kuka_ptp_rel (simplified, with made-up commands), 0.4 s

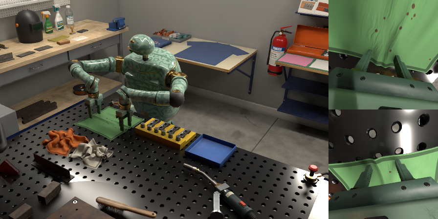R joints 114 31 -94 106 -119 107 -52, 510 -109 13, 0 0 -100, -100 -5 0, 60. L joints 115 37 -94 110 130 -107 19, 505 140 14, 0 0 -100, -100 -4 0, 58. Torso joints 168. Base. Camera 1751 1324 1026, -71 -52 -47, -59 80 1

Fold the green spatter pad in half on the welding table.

R: GRIP(50.2)
L: PTP_REL {A1 -0.05, A2 -0.03, A3 -0.03, A4 0.02, A5 -0.15, A6 0.05, A7 0.04}
L: GRIP(50.2)
